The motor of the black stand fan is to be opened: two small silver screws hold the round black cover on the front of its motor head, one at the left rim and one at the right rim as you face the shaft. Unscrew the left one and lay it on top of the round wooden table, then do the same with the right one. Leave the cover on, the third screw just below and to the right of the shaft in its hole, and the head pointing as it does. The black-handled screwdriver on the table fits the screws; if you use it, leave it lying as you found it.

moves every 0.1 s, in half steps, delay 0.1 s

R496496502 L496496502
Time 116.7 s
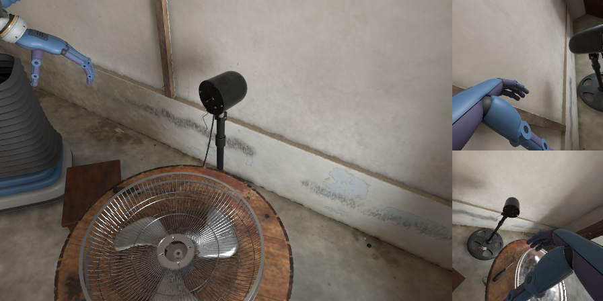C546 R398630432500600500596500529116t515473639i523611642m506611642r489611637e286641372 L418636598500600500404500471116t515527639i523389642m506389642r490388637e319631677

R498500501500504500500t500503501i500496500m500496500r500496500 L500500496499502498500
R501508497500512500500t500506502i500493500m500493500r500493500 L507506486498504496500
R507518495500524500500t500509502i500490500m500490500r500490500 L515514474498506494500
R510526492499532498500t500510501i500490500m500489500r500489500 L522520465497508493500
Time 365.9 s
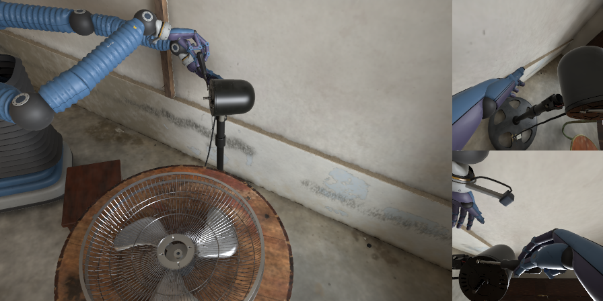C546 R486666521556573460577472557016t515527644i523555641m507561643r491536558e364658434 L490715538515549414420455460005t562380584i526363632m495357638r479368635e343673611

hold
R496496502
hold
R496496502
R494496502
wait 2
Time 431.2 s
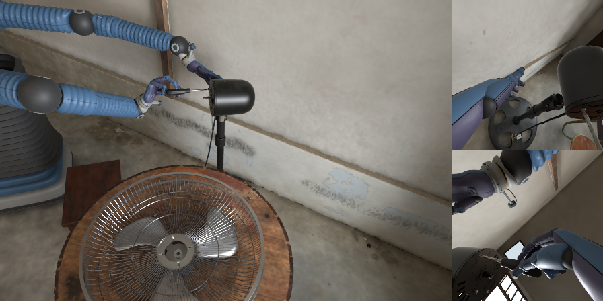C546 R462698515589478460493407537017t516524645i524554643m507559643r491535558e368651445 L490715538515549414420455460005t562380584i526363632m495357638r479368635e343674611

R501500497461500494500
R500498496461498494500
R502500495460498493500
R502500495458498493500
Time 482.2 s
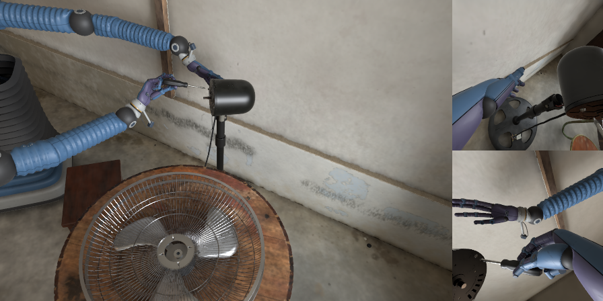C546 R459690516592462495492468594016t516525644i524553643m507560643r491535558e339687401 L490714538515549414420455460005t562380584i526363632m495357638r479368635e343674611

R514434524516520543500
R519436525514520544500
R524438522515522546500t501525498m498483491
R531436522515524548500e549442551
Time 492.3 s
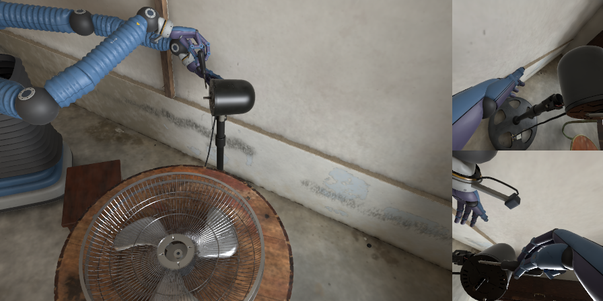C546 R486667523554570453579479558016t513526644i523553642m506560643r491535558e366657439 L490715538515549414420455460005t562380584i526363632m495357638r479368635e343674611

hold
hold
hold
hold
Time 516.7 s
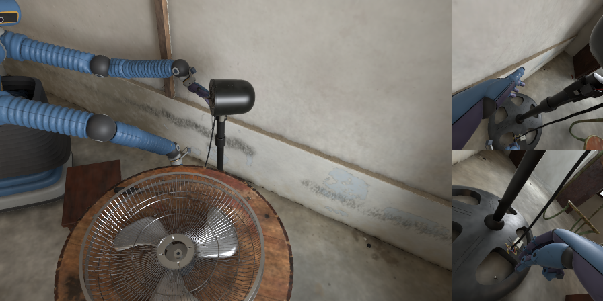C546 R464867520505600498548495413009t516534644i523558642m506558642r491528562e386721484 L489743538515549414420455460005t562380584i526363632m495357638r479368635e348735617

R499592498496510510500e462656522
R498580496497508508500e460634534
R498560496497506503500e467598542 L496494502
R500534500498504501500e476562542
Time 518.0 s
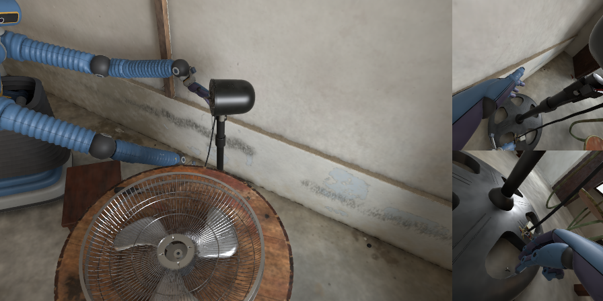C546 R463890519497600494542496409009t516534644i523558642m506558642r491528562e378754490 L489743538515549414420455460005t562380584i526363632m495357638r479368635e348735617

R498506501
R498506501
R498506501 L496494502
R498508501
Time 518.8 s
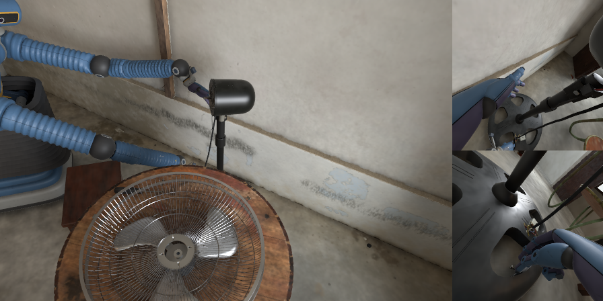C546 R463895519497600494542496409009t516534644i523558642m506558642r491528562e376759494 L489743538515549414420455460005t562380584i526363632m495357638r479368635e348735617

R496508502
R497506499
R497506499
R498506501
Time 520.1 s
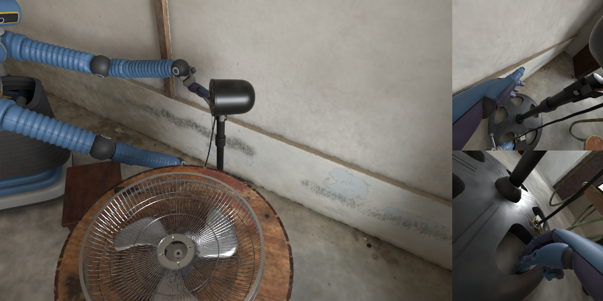C546 R463899519497600494542496409009t516534644i523558642m506558642r491528562e374764497 L489743538515549414420455460005t562380584i526363632m495357638r479368635e348735617

R497500499
R498498501
hold
R498496501
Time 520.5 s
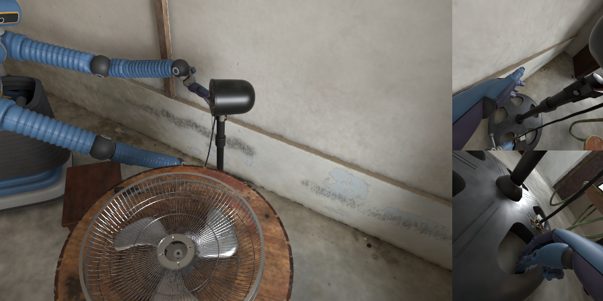C546 R463901519497600494542496409009t516534644i523558642m506558642r491528562e373765498 L489743538515549414420455460005t562380584i526363632m495357638r479368635e348735617

hold
R497498499
hold
hold
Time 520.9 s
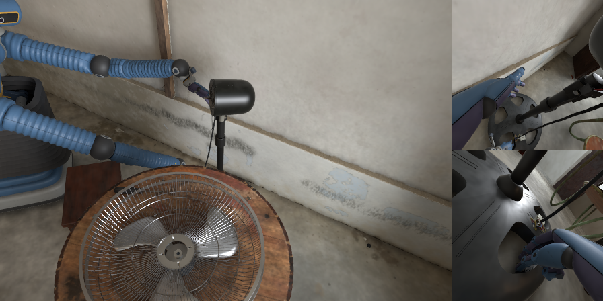C546 R463901520497600494542496409009t516534644i523558642m506558642r491528562e373766499 L489743538515549414420455460005t562380584i526363632m495357638r479368635e348735617

R499494498
R499496498
hold
R498496501
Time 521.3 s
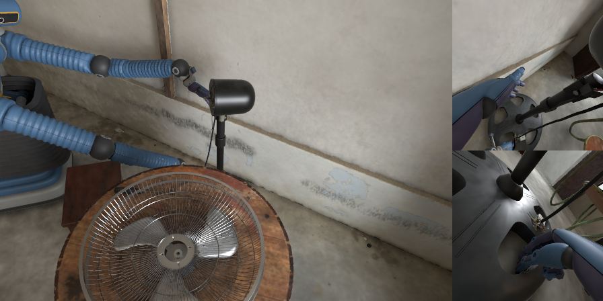C546 R463901519497600494542496409009t516534644i523558642m506558642r491528562e372766499 L489743538515549414420455460005t562380584i526363632m495357638r479368635e348735617

R498496501
hold
R497496499
R497498499t500501500
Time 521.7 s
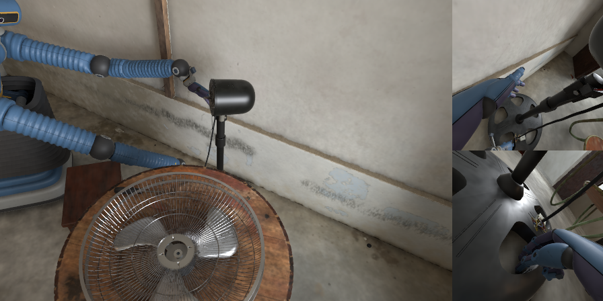C546 R463902519497600494542496409009t516534644i523558642m506558642r491528562e372767500 L489743538515549414420455460005t562380584i526363632m495357638r479368635e348735617

hold
R497494499
hold
hold
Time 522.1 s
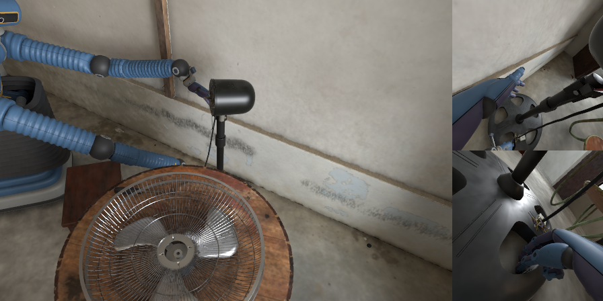C546 R463902519497600495542496409008t516535644i523558642m506558642r491528562e372767500 L489743538515549414420455460005t562380584i526363632m495357638r479368635e348735617

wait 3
R496494502t500499500i500499500
Rt501502500
hold
Ri500499500
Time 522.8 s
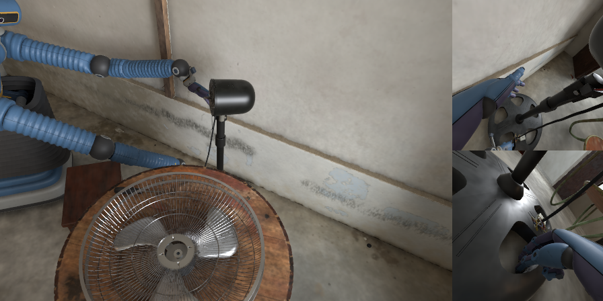C546 R463902520497600494542496409008t516535644i523557642m506558642r491528562e372767500 L489743538515549414420455460005t562380584i526363632m495357638r479368635e348735617

Rt500502500
hold
Ri500499500
hold
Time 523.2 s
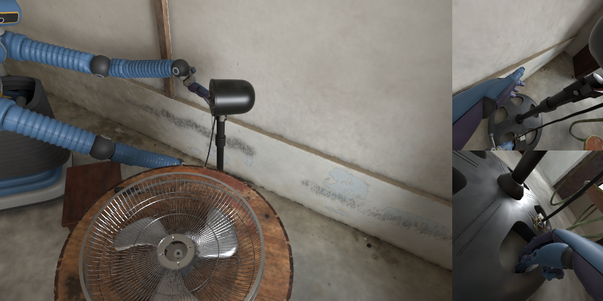C546 R463902520497600494542496409007t516536644i523557642m506558642r491528562e372767500 L489743538515549414420455460005t562380584i526363632m495357638r479368635e348735617

hold
hold
hold
R499490498
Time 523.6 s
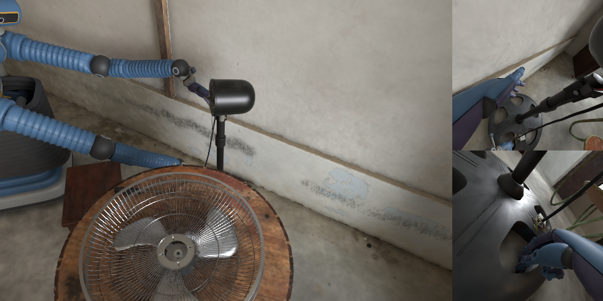C546 R463902520497600494542496409006t516536644i523556643m506558642r491528562e372767500 L489743538515549414420455460005t562380584i526363632m495357638r479368635e348735617

R499488498i500499500
R497484499
R498484501
R500484500
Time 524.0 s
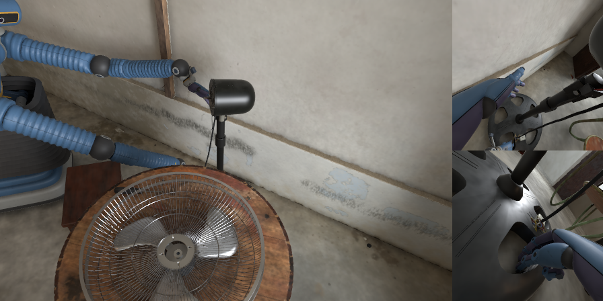C546 R463901520497600494542496409006t516536644i523556643m506558642r491528562e373766498 L489743538515549414420455460005t562380584i526363632m495357638r479368635e348735617

hold
hold
hold
hold
hold
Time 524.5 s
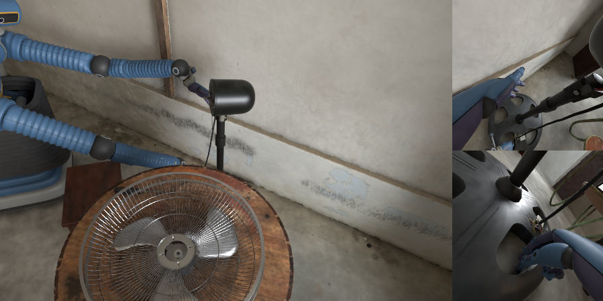C546 R463900520497600494542496409006t516536644i523556643m506558642r491528562e373765498 L489743538515549414420455460005t562380584i526363632m495357638r479368635e348735617

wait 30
R497482499
R497468499
R499452498
R499438498
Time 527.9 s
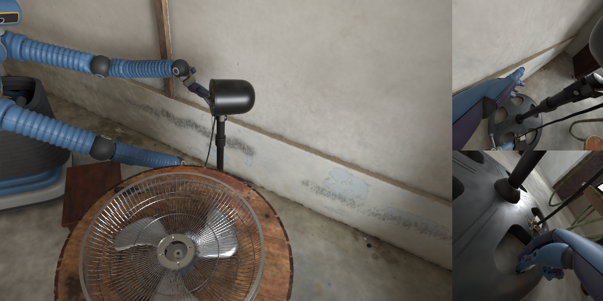C546 R463897519497600494542496409006t516536644i523556643m506558642r491528562e375762495 L489743538515549414420455460005t562380584i526363632m495357638r479368635e348735617

R498420496500496500500e521446461
R496404495500492500500e524432449
R490394491501486502500e521424435
R482394488501480502500e516424429
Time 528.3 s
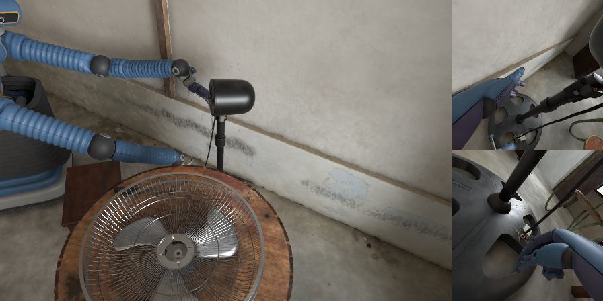C546 R463882519498600494544496410006t516536644i523556643m506558642r491528562e380748484 L489743538515549414420455460005t562380584i526363632m495357638r479368635e348735617

R481392486501476502500e509422427
R479392487501474502500e503424429
R479392485498472501500e498428432
R478394488498472501500
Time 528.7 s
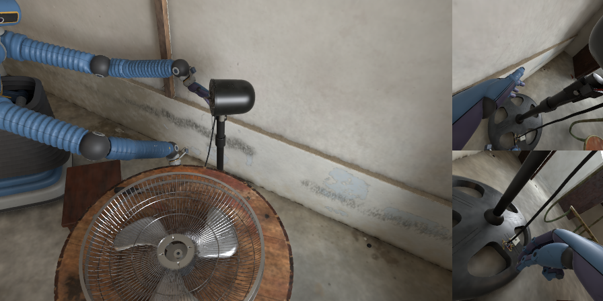C546 R459860516498600494559496419006t516536644i523556643m506558642r491528562e382729466 L489743538515549414420455460005t562380584i526363632m495357638r479368635e348735617

R479392487501474502500e483456423
R480392482501476502500e475462419 L496494502
R480394478500476500500e473456425
R483392479500474500500e475446435
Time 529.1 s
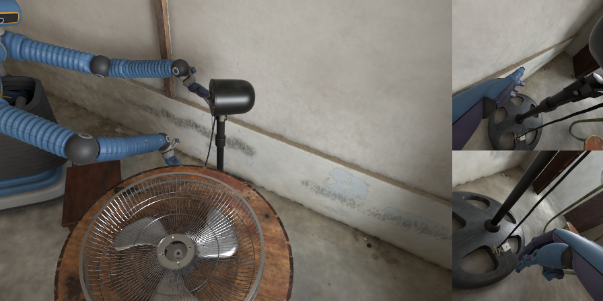C546 R455838513499600494573496432006t516536644i523556643m506558642r491528562e378716448 L489743538515549414420455460005t562380584i526363632m495357638r479368635e348736617

R482394477501474502500e471448436
R482396477501476502500e468452438
R484392476500476500500e467454442
R482394477500476500500e466460445
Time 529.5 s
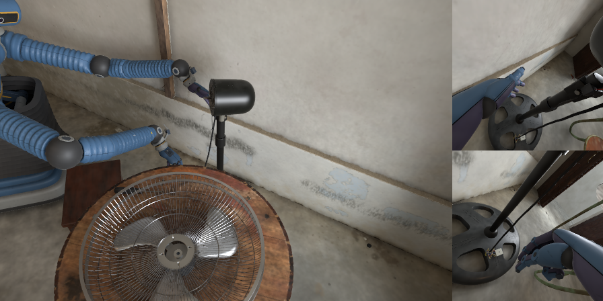C546 R451816508500600494585496447006t516536644i523556643m506558642r491528562e371703433 L489743538515549414420455460005t562380584i526363632m495357638r479368635e348735617

R482398477500476500500e461464442
R482394477500476500500e457462442
R482388477500476500500e456462447
R479396476499476503500e458476450
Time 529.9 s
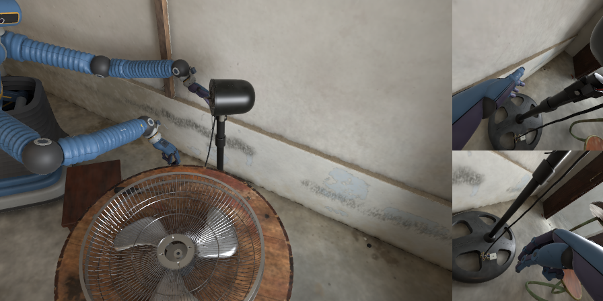C546 R448794504502600494593496463006t516536644i523556643m506558642r491528562e362693419 L489743538515549414420455460005t562380584i526363632m495357638r479368635e348735617

R482398477499476503500e456480451
R486394476500476500500e457478453
R490390472502482499500e458478461
R496400465501488502500e461486464
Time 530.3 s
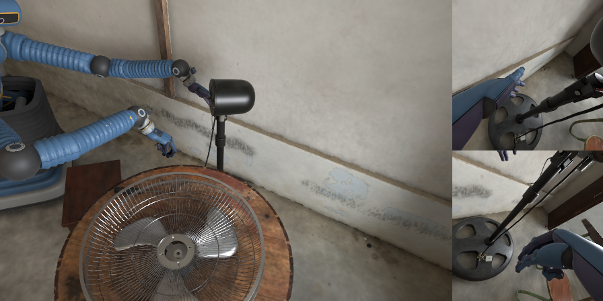C546 R445772499503600494598496480006t516536644i523556643m506558642r491528562e351686407 L489742538515549414420455460005t562380584i526363632m495357638r479368635e348735617

R507402460e470488474
R513400458500498500500e475484480
R515400457
R514402455
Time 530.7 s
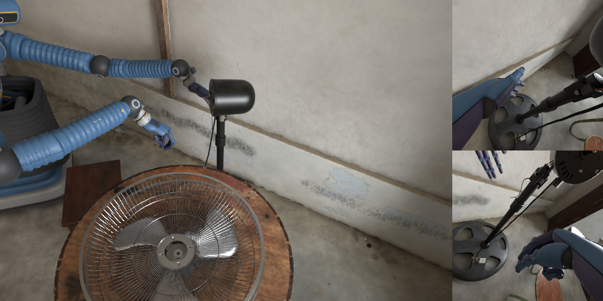C546 R446752490503600495599497486006t516536644i523556643m506558642r491528562e343683400 L489743538515549414420455460005t562380584i526363632m495357638r479368635e348735617

R516402455
R516400455e490502491
R518402454
R518410449
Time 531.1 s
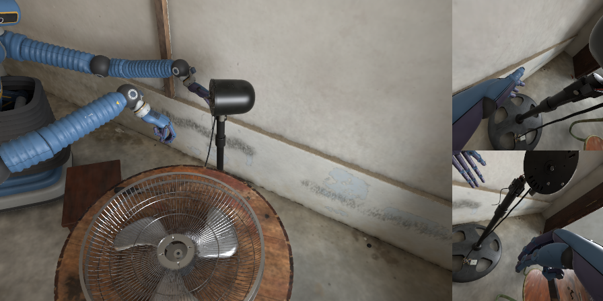C546 R449732480503600495599497486006t516536644i523556643m506558642r491528562e338681396 L489743538515549414420455460005t562380584i526363632m495357638r479368635e348735617

R528432437
R541460420
R548484411e493504494
R549494408
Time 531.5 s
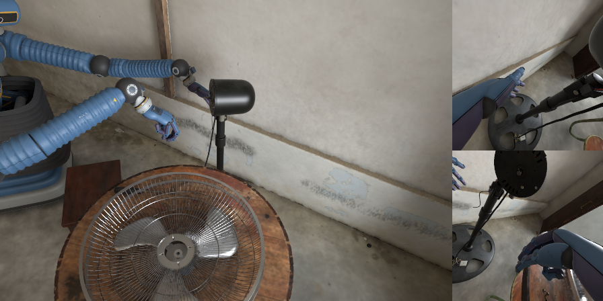C546 R455718467502600495599497486006t516536644i523556643m506558642r491528562e335682394 L489743538515549414420455460005t562380584i526363632m495357638r479368635e348735617

R549496408
R550502410
R546510418e509506505
R539520428
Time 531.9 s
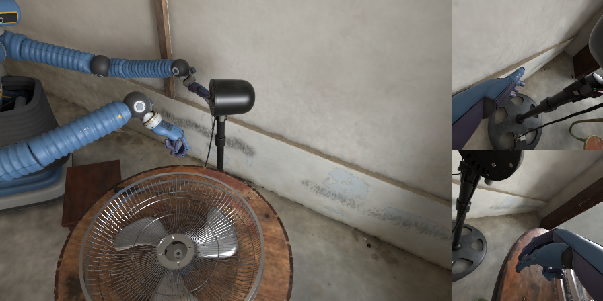C546 R466719447502600495599497486006t516536644i523556643m506558642r491528562e334683393 L489743538515549414420455460005t562380584i526363632m495357638r479368635e348735617

R528530447
R518540465
R511536480
R505526487
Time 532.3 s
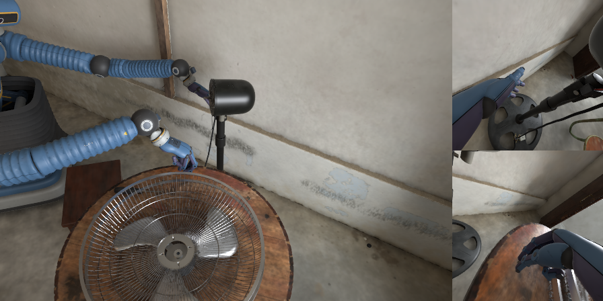C546 R473726435502600495599497486006t516536644i523556643m506558642r491528562e334685393 L489743538515549414420455460005t562380584i526363632m495357638r479368635e348735617

R502510495
hold
hold
hold
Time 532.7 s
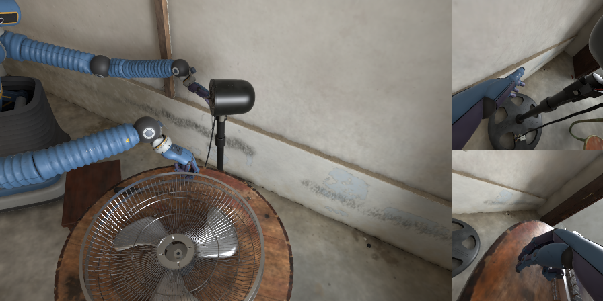C546 R474730433502600495599497486006t516536644i523556643m506558642r491528562e334687393 L489743538515549414420455460005t562380584i526363632m495357638r479368635e348735617

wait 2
R498496501
R498500501
R496502502
R496504502
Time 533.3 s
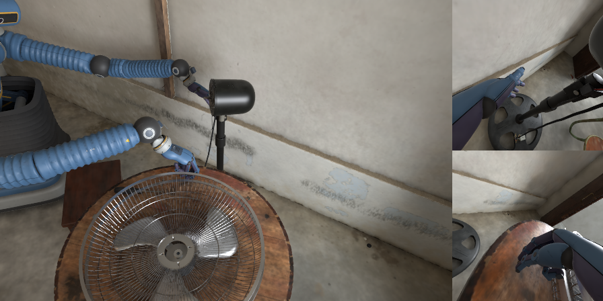C546 R474731433502600495599497486006t516536644i523556643m506558642r491528562e334687393 L489743538515549414420455460005t562380584i526363632m495357638r479368635e348736617

R498502501
R498500501
R498500501
hold
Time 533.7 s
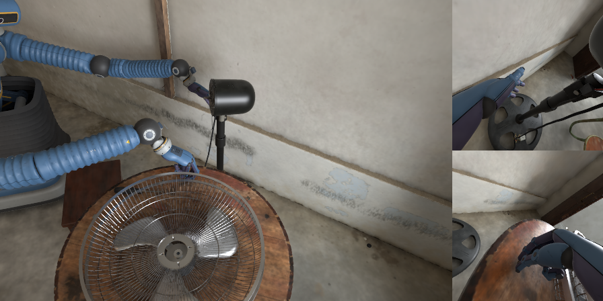C546 R474732433502600495599497486006t516536644i523556643m506558642r491528562e334687393 L489743538515549414420455460005t562380584i526363632m495357638r479368635e348736617

R498500501
hold
R497498503
R497498503
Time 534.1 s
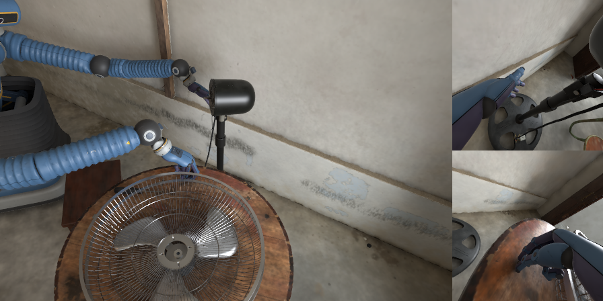C546 R474733433502600495599497486006t516536644i523556643m506558642r491528562e334688392 L489743538515549414420455460005t562380584i526363632m495357638r479368635e348736617

R498498501
R498498501
hold
R498498501
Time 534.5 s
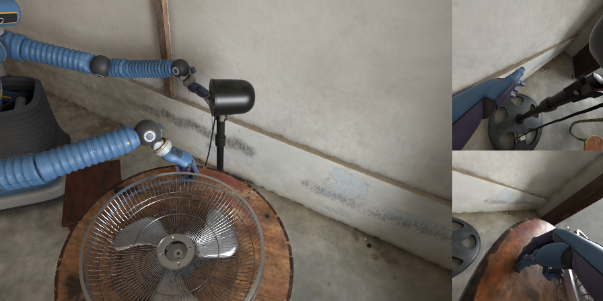C546 R474734433502600495599497486006t516536644i523556643m506558642r491528562e334688392 L489743538515549414420455460005t562380584i526363632m495357638r479368635e348736617

hold
hold
hold
R498496501t500495500i500501500m500501500
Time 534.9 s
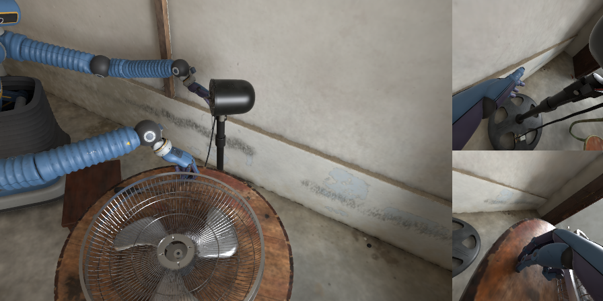C546 R474734433503600495599497486006t516536644i523556643m506558642r491528562e334688392 L489743538515549414420455460005t562380584i526363632m495357638r479368635e348736617

hold
hold
Rm500501500
Ri500501500
Rm500501500
